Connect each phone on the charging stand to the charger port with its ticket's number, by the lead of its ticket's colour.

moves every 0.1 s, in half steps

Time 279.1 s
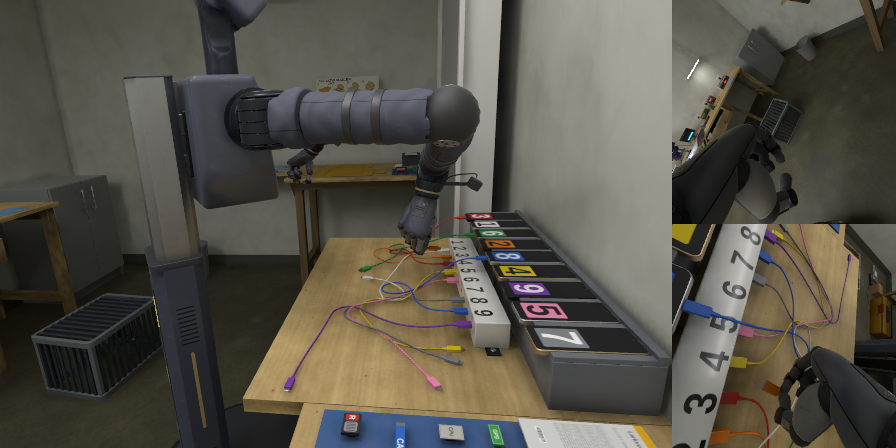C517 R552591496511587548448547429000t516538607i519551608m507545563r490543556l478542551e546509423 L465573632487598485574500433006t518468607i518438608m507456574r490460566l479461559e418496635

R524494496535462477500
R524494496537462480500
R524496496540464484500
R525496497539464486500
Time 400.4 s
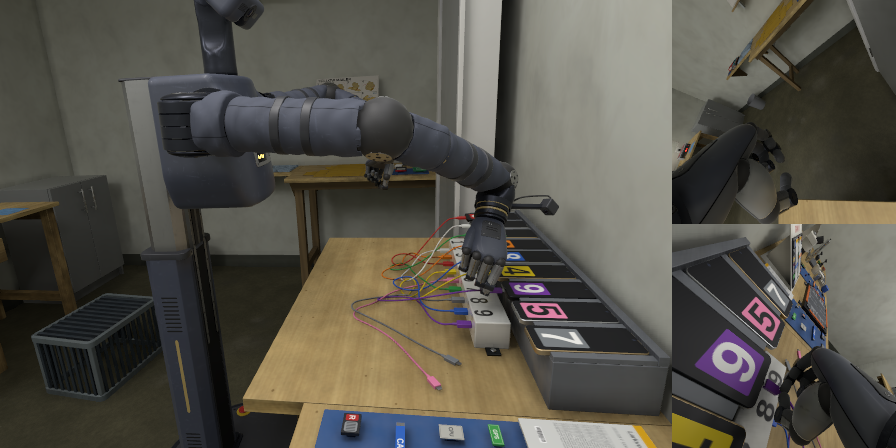C517 R565590430478597506475500403000t517539607i519551609m507546562r490543556l478542551e519513414 L533573589481598495526500403006t518468606i518438608m506456574r490460566l478461560e496497618

R510498499
R515498498
R518500497t506527477
R518500497
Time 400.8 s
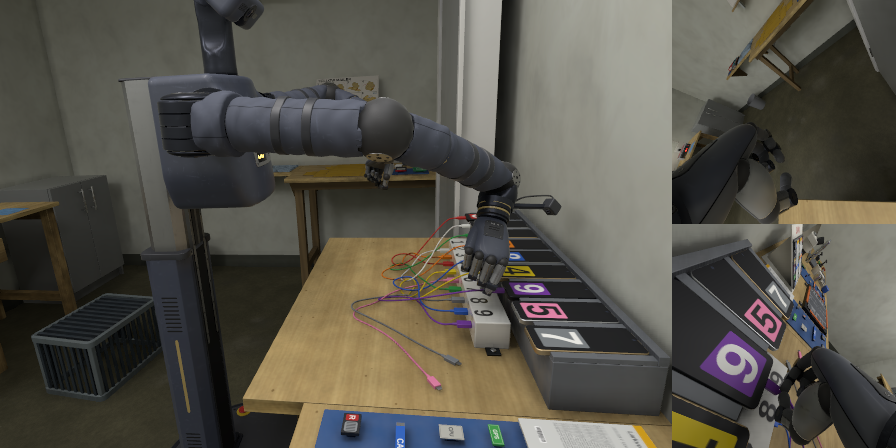C517 R566590430478597505475500403000t517539608i519552609m507546562r490543556l478542551e519513415 L533573589481598495526500403006t518468606i518438608m506456574r490460566l478461560e496497618

R516500496
R516500496
hold
hold
R504500498t505525480i506476478m500499501l500499501
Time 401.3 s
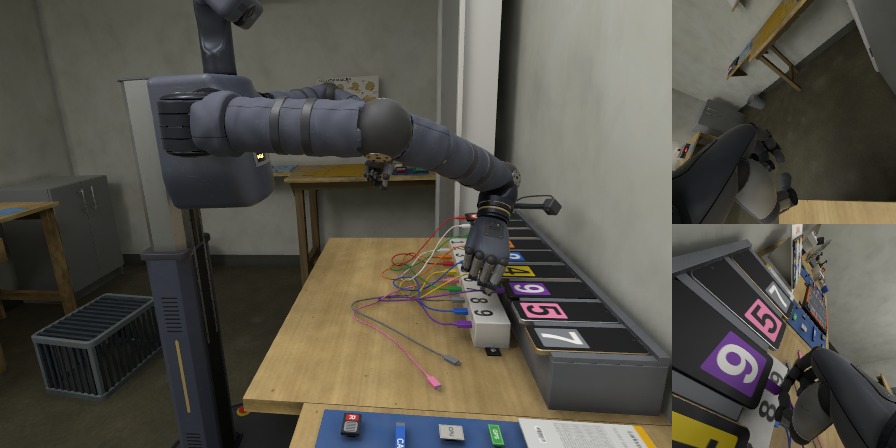C517 R566590430478597505475500403000t516540608i519552609m507546562r490543556l478542551e519513416 L533572589482598495526500403006t518468606i518438608m506456574r490460566l478461560e496497618

R493500500500502500500t503513490i503488488m500499505r500498504l501498502
R490500501t501499497i500504497m500500506r500497508l500499505
R490500501t501492500i499510499m500499506r500499505l500498505
Rt500491502i498511500r500500503l500499503
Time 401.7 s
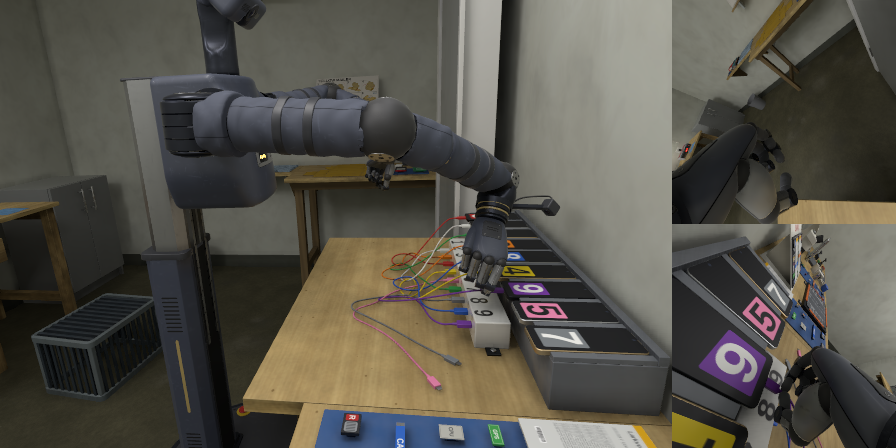C517 R565590431478597506474500403000t517538606i519556607m507544568r490541562l478540555e519512414 L534573589481598495526500403006t518468606i518438608m506456574r490460566l478461560e496497618

R493494500500498500500t500495501i499506501m500500502r500500502l500500502
R491480499499494497500t500498499i499503500m500500502r500499503l501500502
R482468494499494495500m500500502r500500502
R461478476499508495500m500500502r500500502l500500502
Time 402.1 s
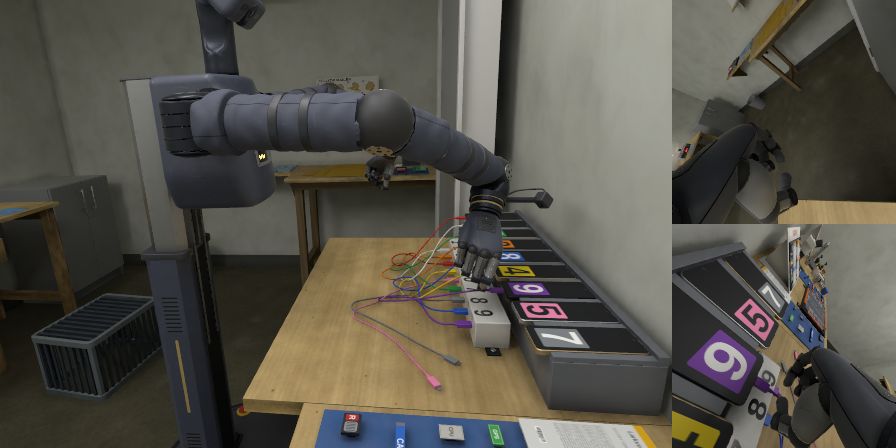C517 R562586430480598504477500403007t517532606i518563608m507544571r490540565l479539558e517509410 L534573589481598495526500403006t518468606i518438608m506456574r490460566l478461560e495497618

R439498459499522497500i500499500m500500502
R422518439500536500500i500499500m500500502l500500501
R415530433502544501500
R422534439502542501500m500500501e456510429
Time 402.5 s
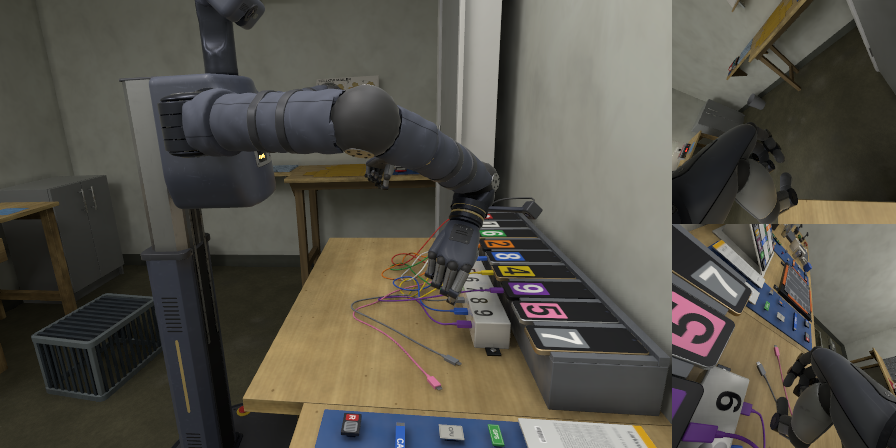C517 R549588421483598508458500409007t517531606i518563608m507544573r490540566l478540559e509509393 L534573589481598495526500403006t518468606i518438608m506456574r490460566l478461560e495497618

R437534453500534500500
R461538472499524502500
R482540487499516502500
R495524497
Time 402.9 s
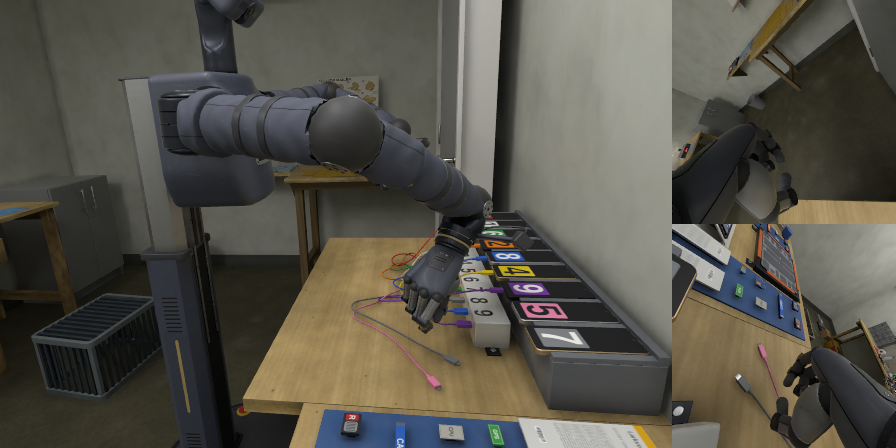C517 R537597412485598512437500422007t517531606i518563608m507543574r490540566l478539559e504512386 L534573589481598495526500403006t518468606i518438608m506456574r490460566l478461560e496497618

hold
R500500500
hold
R500502500500502500500t500499500i500501500
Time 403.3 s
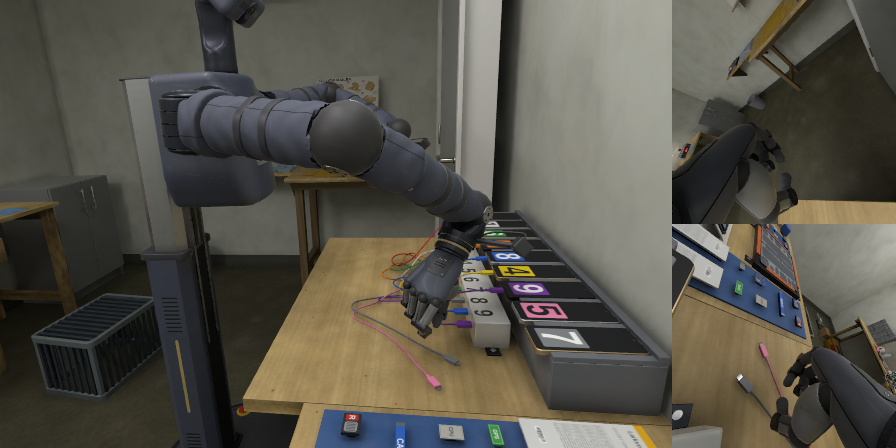C517 R537598412485598512437500422007t517531606i518563608m507543574r490540566l478539559e504513386 L534573589481598495526500403006t518468606i518438608m506456574r490460566l478461560e496497618

R507508497502510501500
R513518494502518501500
R520530491500526500500
R520538491500530500500
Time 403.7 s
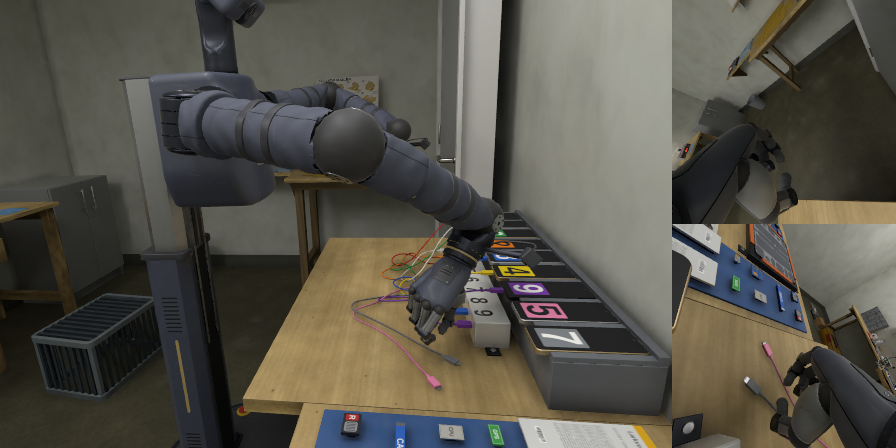C517 R540602411486598514427500431008t517531606i518564608m507544574r490540566l478539559e505516388 L534573589481598495526500403006t518468606i518438608m506456574r490460566l478461560e496497618

R511536493500520500500
R504530498
R501522498
R500516500
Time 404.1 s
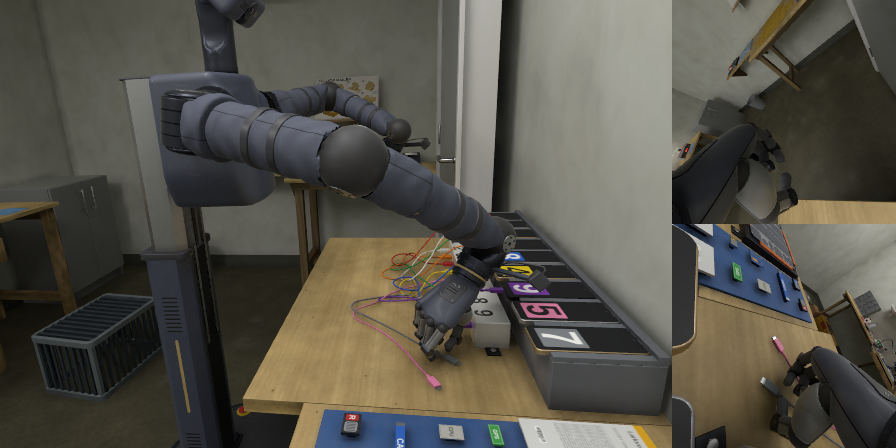C517 R541609410487598515422500438008t517531606i518564608m507544574r490540566l478539559e506521391 L534573589481598495526500403006t518468606i518438608m506456574r490460566l478461560e496497618

hold
R500502500
Rt500504500i500496500
R498500499500502500500i500495500
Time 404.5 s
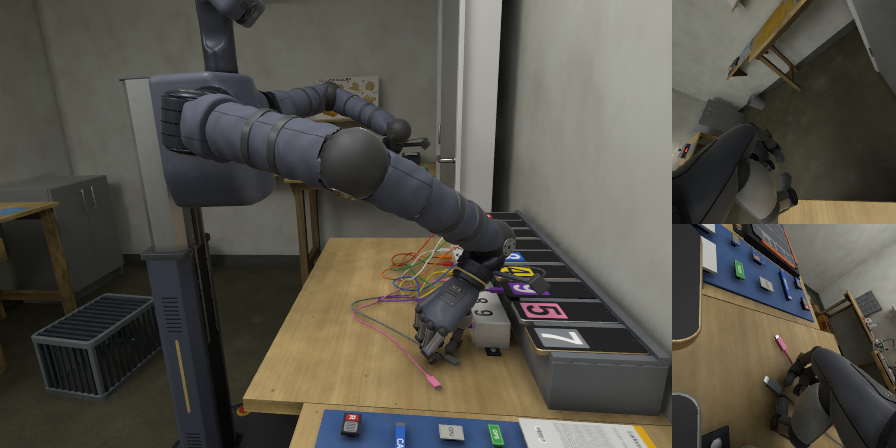C517 R541610410488598515422500438008t517531606i518563608m507544574r490540566l478539559e506522391 L534573589481598495526500403006t518468606i518438608m506456574r490460566l478461560e496497618

Rt500504500i501495500
Ri501495500
Ri501495500
Rt500502500i500495500
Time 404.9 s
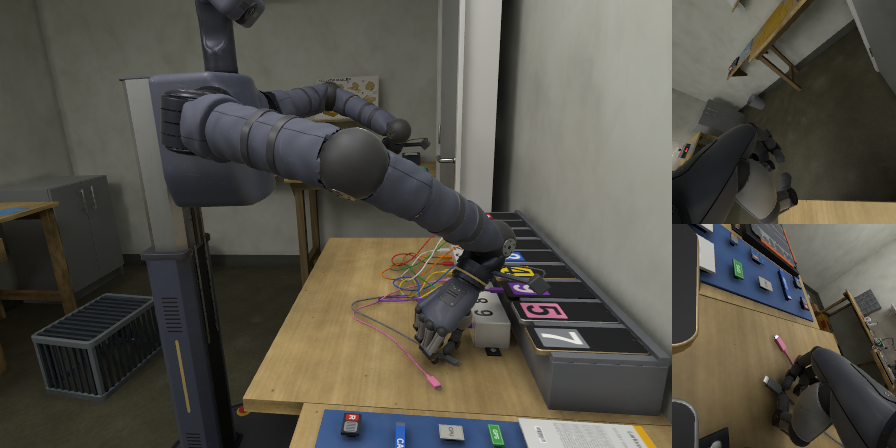C517 R541610410488598515421500439000t517535606i519556608m507544574r490540566l478539559e506522391 L534573589481598495526500403006t518468606i518438608m506456574r490460566l478461560e496497618

Rt500502500i500495499
Rt500503500
Rt500503500
Rt500499500i500499500
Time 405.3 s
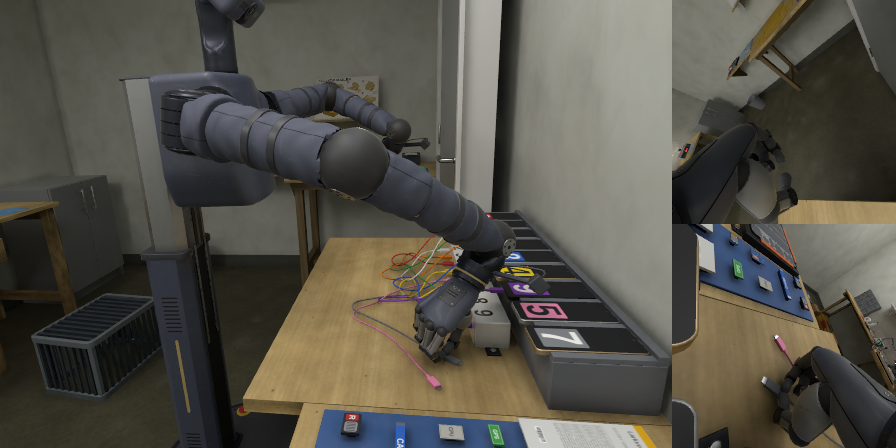C517 R541610410488598515421500438000t517537606i519552608m507544574r490540566l478539559e506522391 L534573589481598495526500403006t518468606i518438608m506456574r490460566l478461560e496497618

Rt501503498i501496498m500500499r500500499l501500499
R500500500r500500498
Rt501504498i501496498m500500498r500500497l500500498
Rt501505498i501495498m500500498
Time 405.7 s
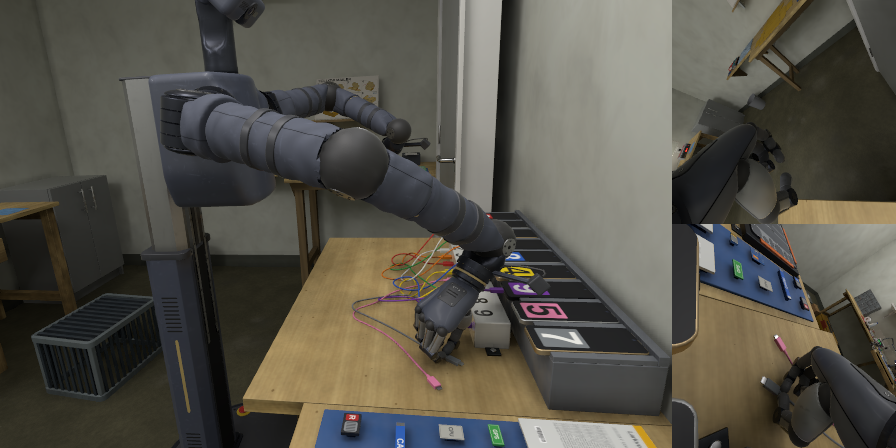C517 R541610410488598515421500439000t518537606i520552608m507544572r490540564l479540558e506522391 L534573589481598495526500403006t518468606i518438608m506456574r490460566l478461560e496497618

Ri501495497m500500497r500500497l500500498
Rt501507497i501494497m500500497l500500498
Ri500493496m500500497r500501498l500501498
Rt500508496r500501498l500501498
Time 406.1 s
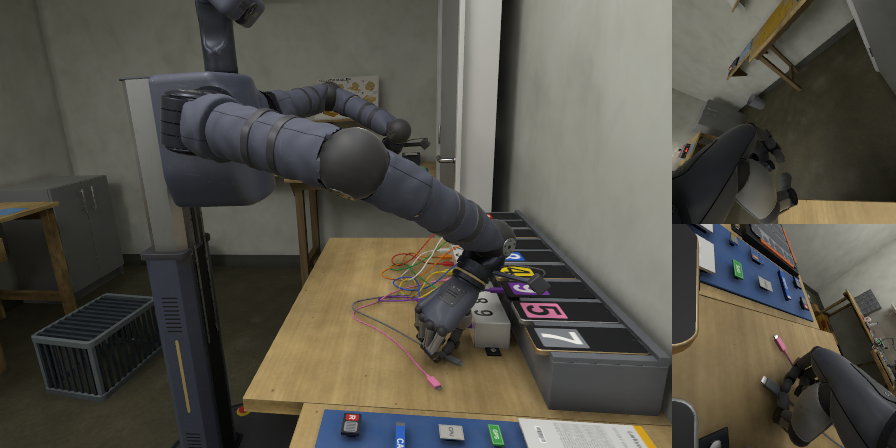C517 R541610410488598515421500439000t518537607i519552608m507544569r490541562l478540556e506522391 L534573589481598495526500403006t518468606i518438608m506456574r490460566l478461560e496497618

Rt501509495i502492495m500500498
R500500500i502491494r499501498
Rt501510495m500501498l500500499
hold
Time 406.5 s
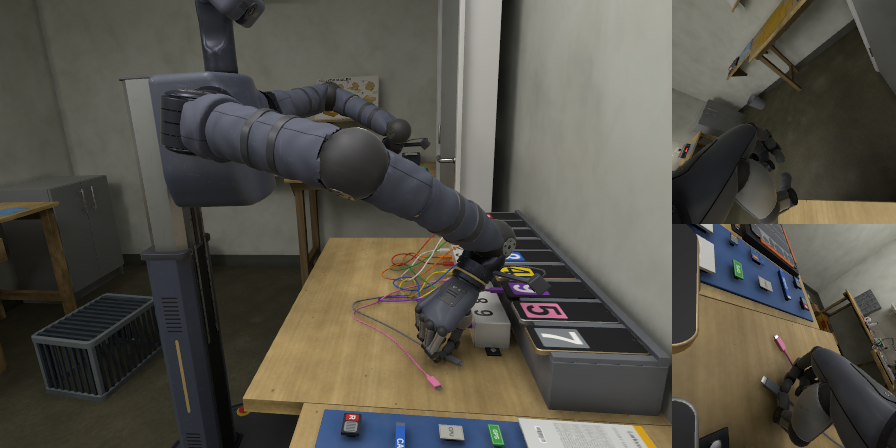C517 R541610410488598515421500438000t518538607i519552608m507544567r490542559l478541554e506522391 L534573589481598495526500403006t518468606i518438608m506456574r490460566l478461560e496497618

Rt501511494i502489493r500501498l501500499
R500498500
R500482500t501512493i502488492m500500498l500501499
R501464498500498500500t501513492i502488491r500500499l500501499
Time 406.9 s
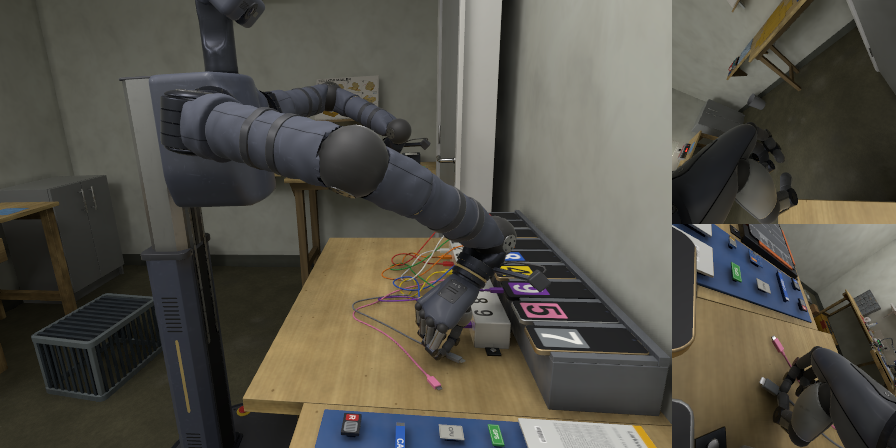C517 R541607410488598515421500438000t518538607i520551608m507545565r490543558l478541553e506521390 L534573589481598495526500403006t518468606i518438608m506456574r490460566l478461560e496497618

R501448494499492497500
R501440487498484499500t502514492i503487491m500500499r500501498l500500499
R504448474500470500500
R506462466502458501500
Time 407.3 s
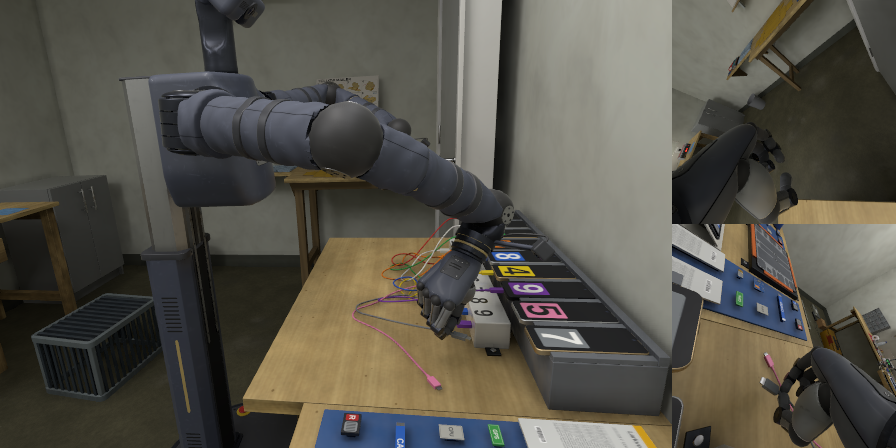C517 R542596406486598513433500426000t517538607i519551608m507545563r490543556l478541551e504514386 L534573589481598495526500403006t518468606i518438608m506456574r490460566l478461560e496497618

R506470462500454500500
R509474461500454500500t503517489i504485488
R515478463500454500500t503518489i504484488
R521484461500456500500t503517489i504485488
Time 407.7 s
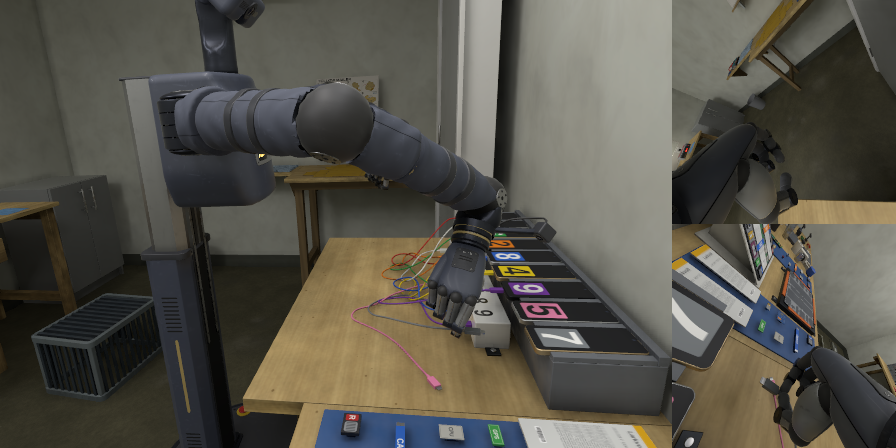C517 R544591397483598508463501407000t517538607i519551608m507545563r490543556l478541551e501508382 L534573589481598495526500403006t518468606i518438608m506456574r490460566l478461560e496497618

R527492463497460501500t502514492i503487491e494482494 Le501500498
R530498465498466499500e498484499
R533502476500476500500e506496506
R533502485500488500500
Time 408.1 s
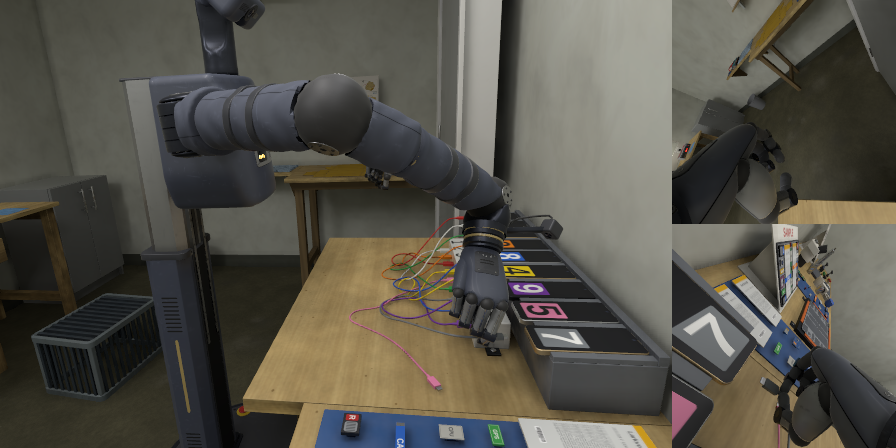C517 R550590391481598503483500401000t517538607i519551608m507545563r490543556l478541551e500505382 L534573589481598495526500403006t518468606i518438608m506456574r490460566l478461560e496497618

R520502493
hold
hold
hold
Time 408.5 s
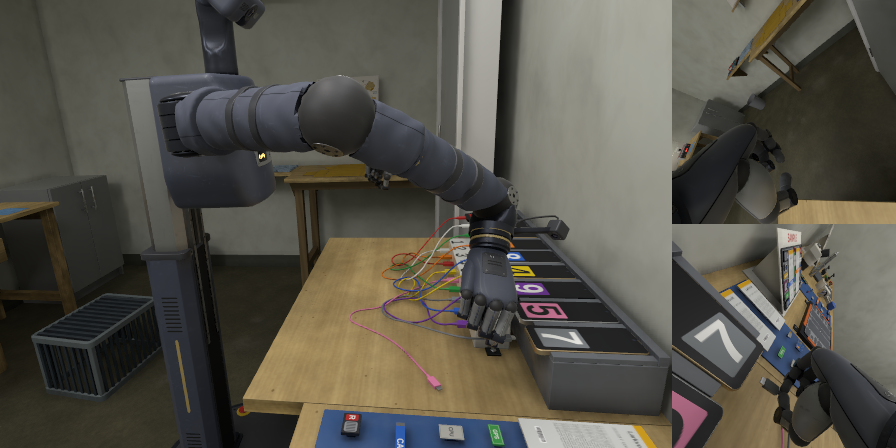C517 R553591390481598503485500401000t517538607i519551608m507545563r490543556l478541551e501506383 L534573589481598495526500403006t518468606i518438608m506456574r490460566l478461560e496497618

hold
hold
hold
hold
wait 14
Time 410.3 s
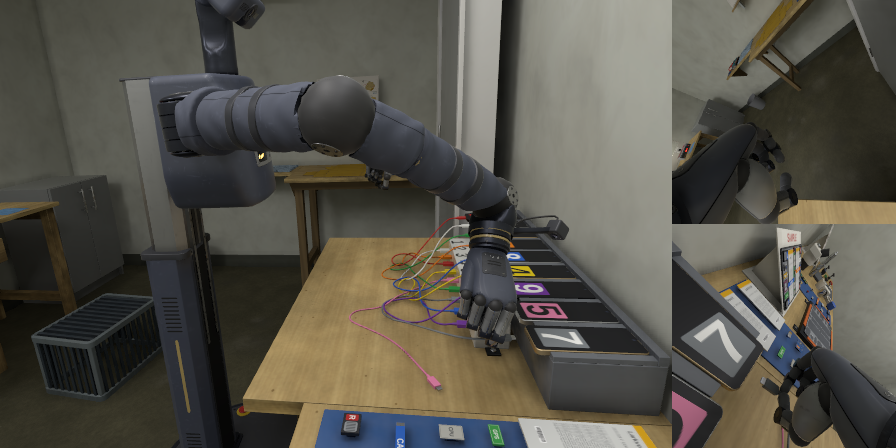C517 R553591390481598503485500401000t517538607i519551608m507545563r490543556l478541551e501506383 L534573589481598495526500403006t518468606i518438608m506456574r490460566l478461560e496497618

hold
hold
hold
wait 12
R507498497501504503500
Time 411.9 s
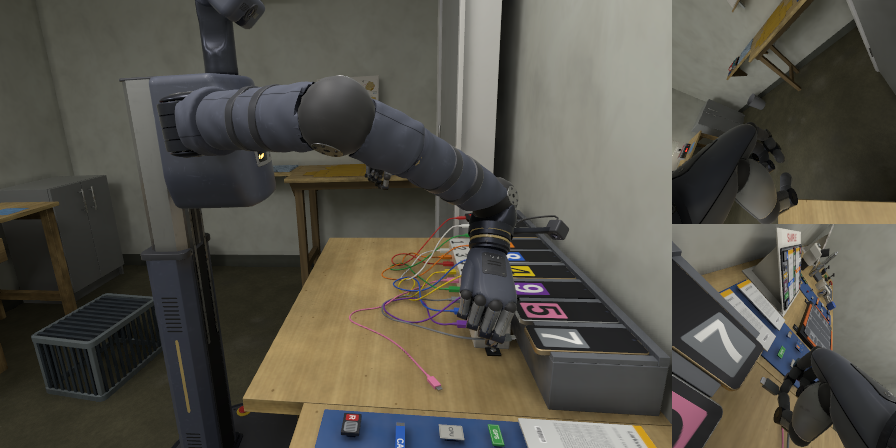C517 R553591390481598503485500401000t517538607i519551608m507545563r490543556l478541551e501506383 L534573589481598495526500403006t518468606i518438608m506456574r490460566l478461560e496497618

R514496497500508504500
R520496498500508504500
R523498497501506503500
R518498497
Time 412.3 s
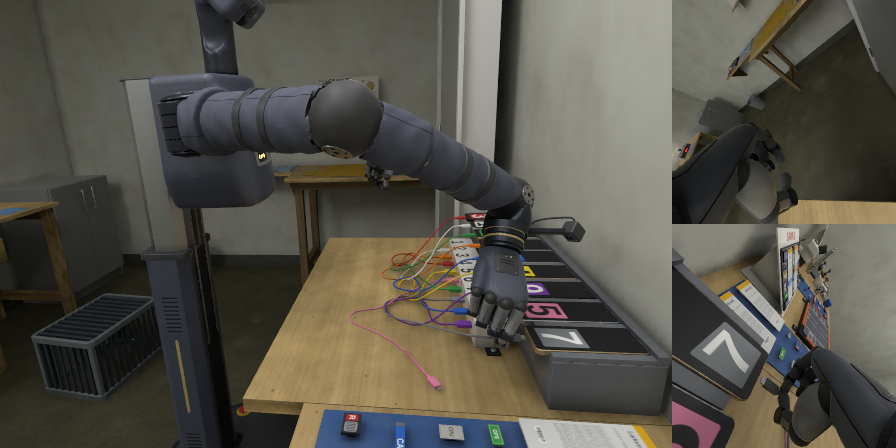C517 R556590389479598504480500402000t517538607i519551608m507545563r490543556l478541551e504507387 L534573589481598495526500403006t518468606i518438608m506456574r490460566l478461560e496497618

R511500497
R511500497
R514500497t503517489i504485488
R513500498t504520486i505482485
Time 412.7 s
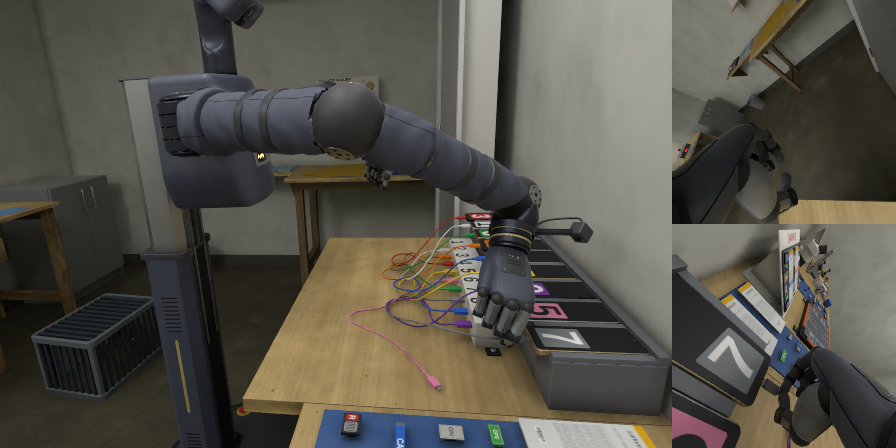C517 R558590388478597505479500402000t516538607i519551609m507545563r490543556l478541551e506508388 L533572589481598495526500403006t518468606i518438608m506456574r490460566l478461560e496497618

Rt504522484i505480483
R509498501t505525482i506478481
Rt505527479i506476478
Rt506528477i507475476
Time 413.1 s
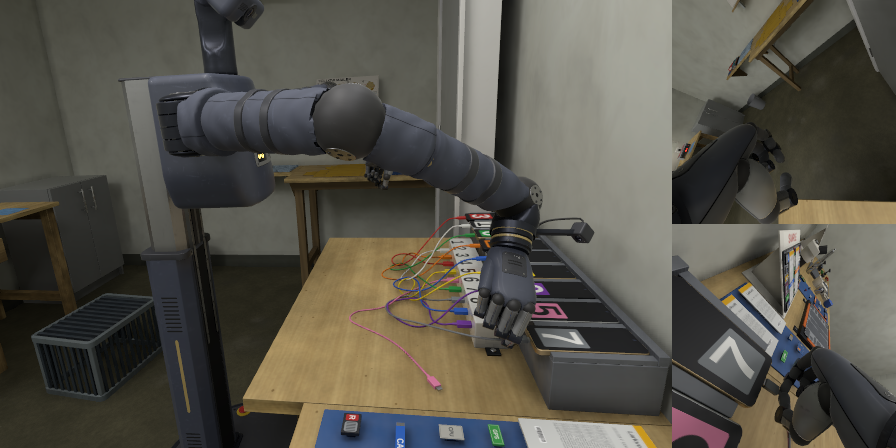C517 R558590388478598504479500402000t516539608i519551609m507545563r490543556l478541551e506508388 L533573589481598495526500403006t518468606i518438608m506456574r490460566l478461560e496497618

R512498500
R517498499
R520498498
R519500500
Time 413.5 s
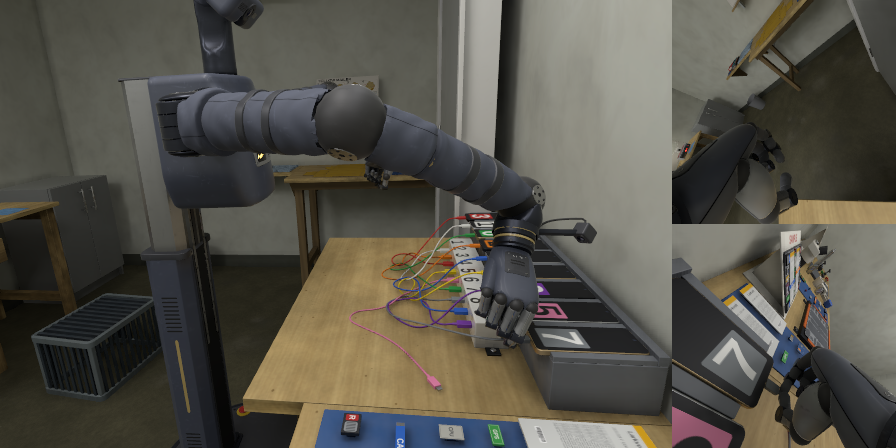C517 R559590388478597504479500402000t516539608i519552609m507545563r490543556l478541551e506509389 L533572589482598495526500403006t518468606i518438608m506456574r490460566l478461560e496497618

hold
R518498497
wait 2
R504498498t506525480i506476478r500500501
R491500499500500500500t504514489i503488488m500501503r500500503l501500501
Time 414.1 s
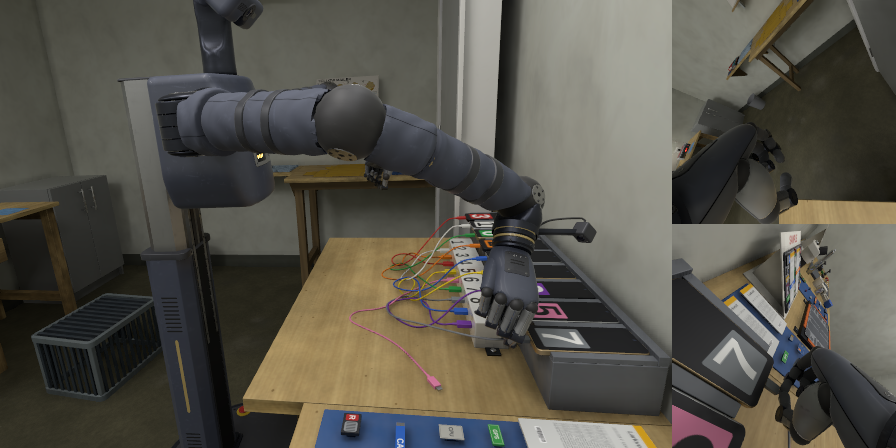C517 R559590389479598504479500402000t516540608i519551609m507545563r490543556l478541551e506508389 L533573589481598495526500403006t518468606i518438608m506456574r490460566l478461560e496497618

R490500501t502498497i500504497m500497506r500496506l501498505
R490500501t501492499i499511499m499499506r500497508l501498507
Rt501491500i498511500
R494494499t500495501i499506501m500500502r500501503l500500504
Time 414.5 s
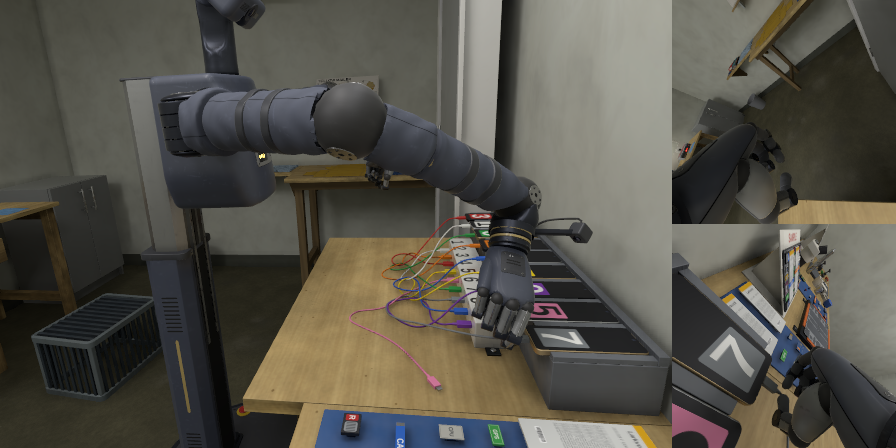C517 R558590389478597504479500402004t517533606i518561608m506543570r490540564l479539558e505508388 L534573590481598495526500403006t518468606i518438608m506456574r490460566l478461560e496497618

R493482500499502497500t500498500i499502500m500500502r500500502 L501500498
R487472502499506495500m500500502l500500501
R476474509499518495500m500500502
R466484514499530497500m500500502
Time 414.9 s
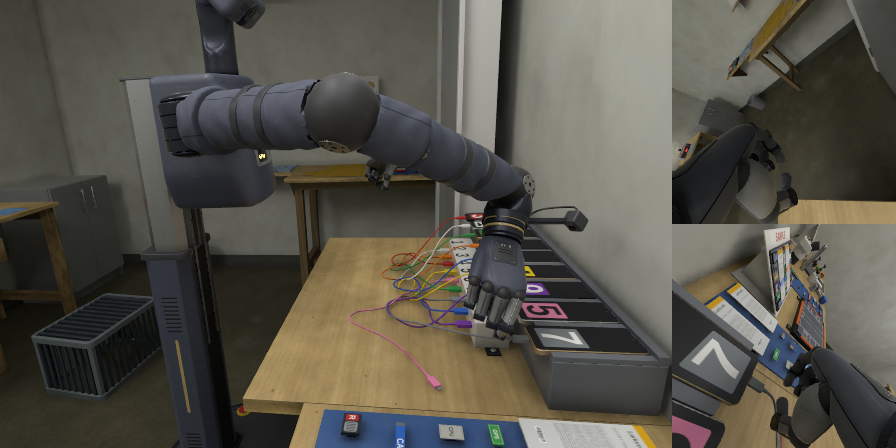C517 R554585389481598505473500404007t517531606i518563608m506543572r490540566l478539560e503505384 L534573589481598495526500403006t518468606i518438608m506456574r490460566l478461560e496497618

R457500521500544500500m500500502 L499500502
R451516524500554500500
R446522524500560500500
R443522524502562501500
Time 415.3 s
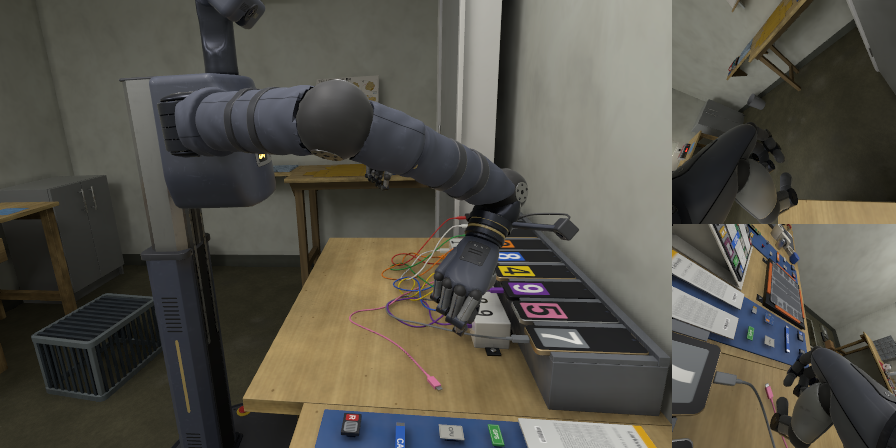C517 R544587395485598511439500421007t517531606i518563608m506543574r490540566l478539560e500508382 L534573589481598495526500403006t518468606i518438608m506456574r490460566l478461560e496497618

R442522523502562501500
R446520524500558500500e478512478
R455522520500550500500e479508480
R467524515502540501500
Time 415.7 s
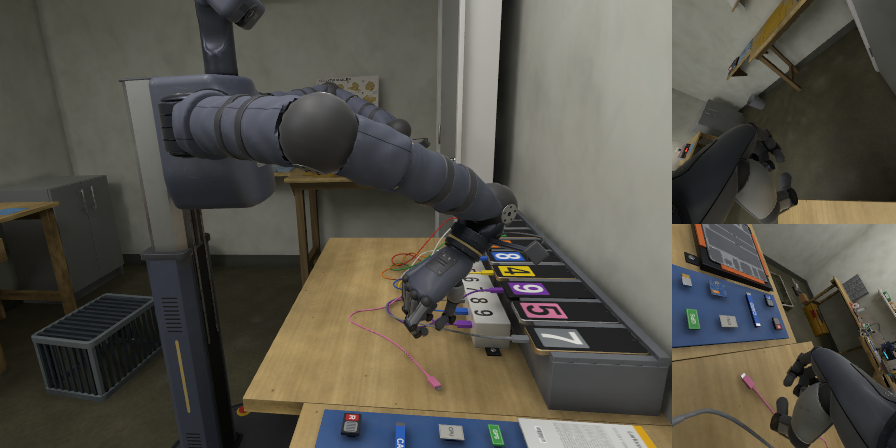C517 R533592400492598516411500454007t517531606i518563608m506543574r490540566l478539560e495511377 L534573589481598495526500403006t518468606i518438608m506456574r490460566l478461560e496497618

R481530508502528501500
R493532503500518500500
R499520502500510500500
hold
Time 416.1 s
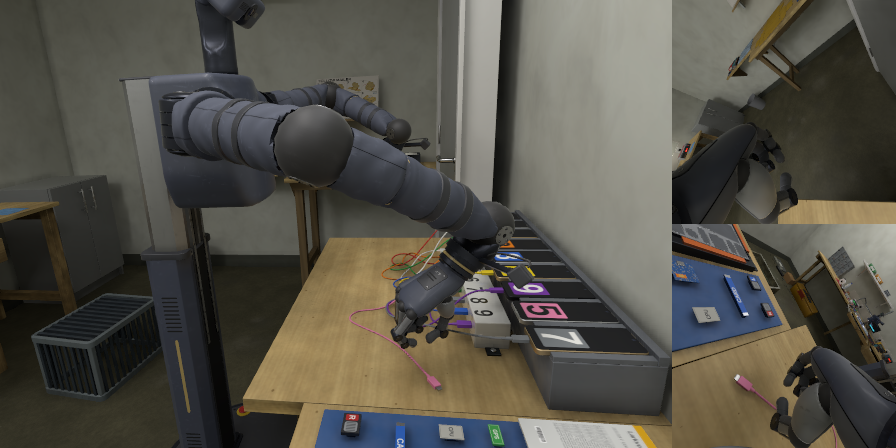C517 R531598401494598518405500468007t517531606i518563608m506543574r490540566l478539560e494514376 L534573589481598495526500403006t518468606i518438608m506456574r490460566l478461560e496497618

R500500500
hold
R501502498
R503510490500504500500
R506522482500508500500
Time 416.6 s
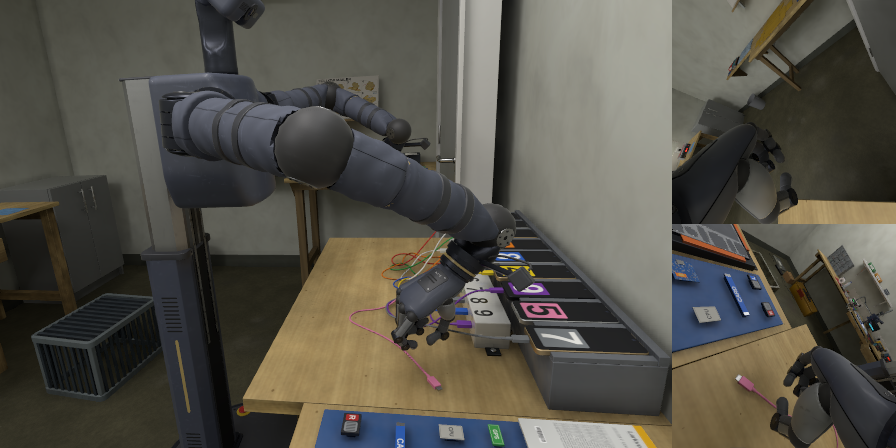C517 R531599401494598518405500469007t517531606i518563608m506543574r490540566l478539560e494515376 L534573589481598495526500403006t518468606i518438608m506456574r490460566l478461560e496497618

R506536478500510500500
R505544480500510500500
R503536488500508500500
R502522497
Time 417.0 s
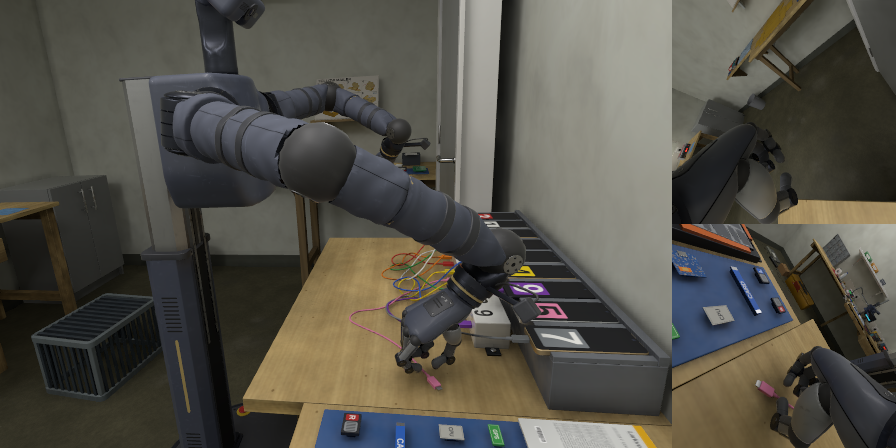C517 R532607397495598519403499477007t517531606i518563608m506543574r490540566l478539560e495519378 L534573589481598495526500403006t518468606i518438608m506456574r490460566l478461560e496497618

R500516500
R500514500
hold
hold
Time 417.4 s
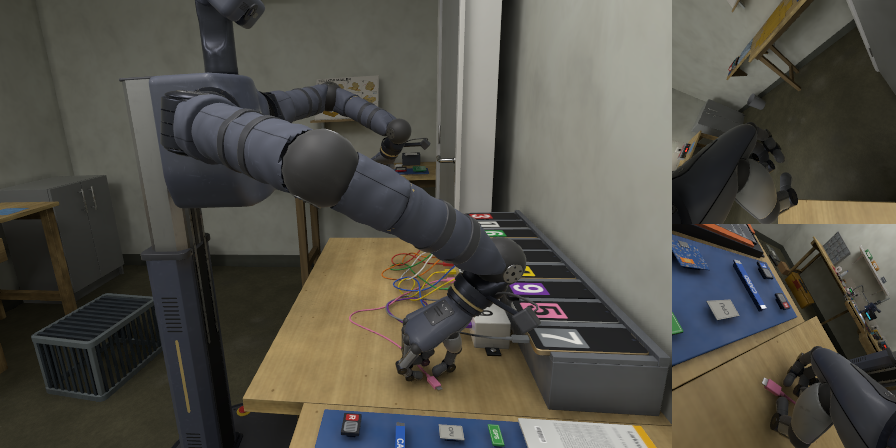C517 R532610397495598518403499477007t517531606i518563608m506543574r490540566l478539560e496521379 L534573589481598495526500403006t518468606i518438608m506456574r490460566l478461560e496497618

Rt500504500i500496500
Ri501495500
Rt500504500i501495500
Ri501495500
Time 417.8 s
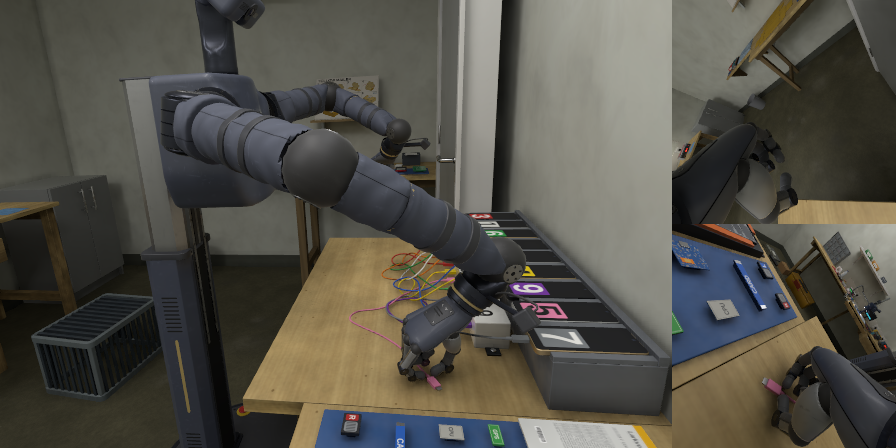C517 R532610397495598518403500477001t517535606i519559608m506543574r490540566l478539560e496521379 L534573589481598495526500403006t518468606i518438608m506456574r490460566l478461560e496497618

Ri500495500
Rt500501500i500495500
Rt500502500i500495499
Rt500503500
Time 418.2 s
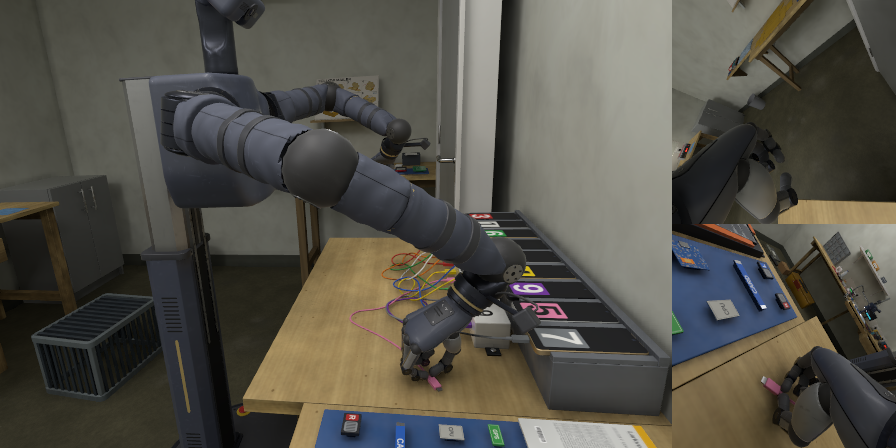C517 R532610397495598518403500477000t517537606i519554608m506543574r490540566l478539560e496521379 L534573589481598495526500403006t518468606i518438608m506456574r490460566l478461560e496497618

Rt500503500i500498500
Rt501504498i501496498r500500499
Rt502514491i503486490m500501498r500500497l500500498
Rt504522483i506479482m500500497l501500497
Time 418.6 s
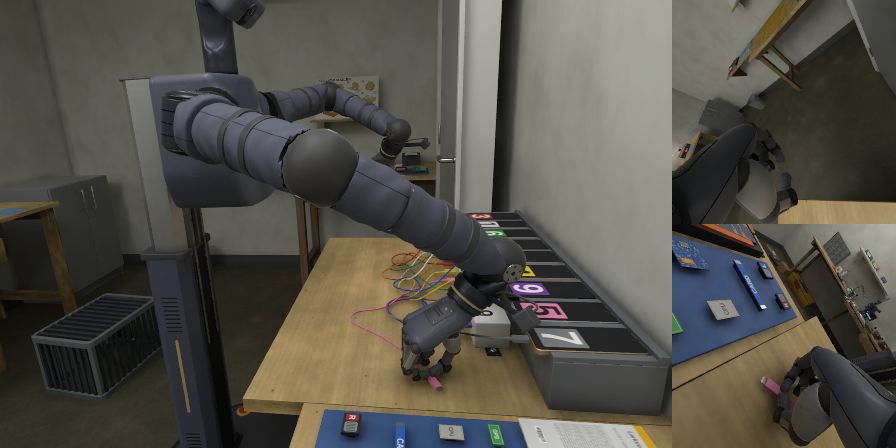C517 R532610397495598518403500477000t518538607i519552608m506543573r490540565l478539559e496521379 L534573589481598495526500403006t518468606i518438608m506456574r490460566l478461560e496497618

Rt504525480i506476478m500500497r500500497
Rt504526480i506475478m500500497r500500497l501501497
Rm500500497r500500497
Rm500500497r500500497l500500498
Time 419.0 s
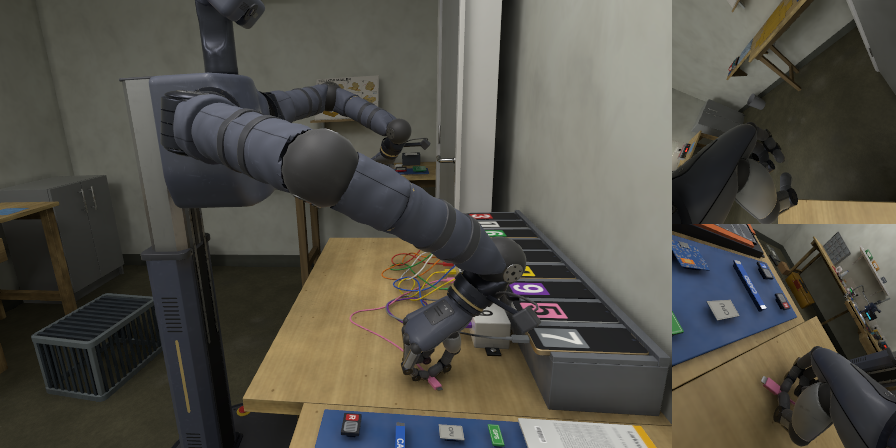C517 R532610397495598518403500477000t517539607i519553609m506544569r490540561l479540555e496521379 L534573589481598495526500403006t518468606i518438608m506456574r490460566l478461560e496497618

Ri506475477m500500497r500500497l500500498
hold
Rm500500497r500501498l500501498
hold
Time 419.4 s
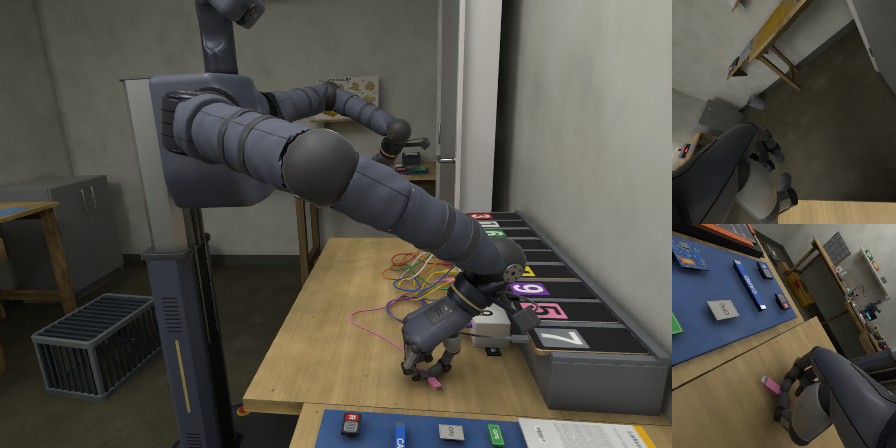C517 R532610397495598518403500477000t517539607i519553609m506544565r490540558l479541553e496521379 L534573589481598495526500403006t518468606i518438608m506456574r490460566l478461560e496497618

hold
Rt502514491i503485490
Rt501500500i500499500m500500501r500499501l500500501
Rt500499500i500502500
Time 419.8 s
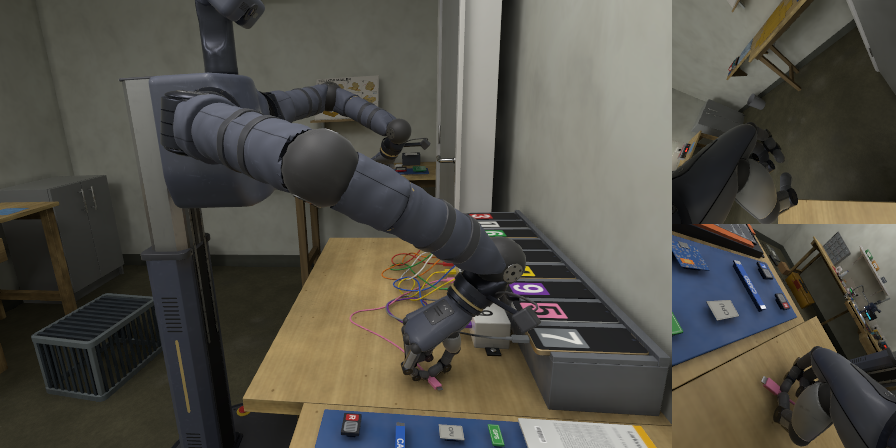C517 R532610397495598518403500477000t518538607i519552609m507544565r490540558l478541553e496521379 L534573589481598495526500403006t518468606i518438608m506456574r490460566l478461560e496497618

Rt500497500i500503500
Rt500496500i500505500
Rt500494500i499507500m500500503r500500502l500499501
Rt500497500m500500506l501498503
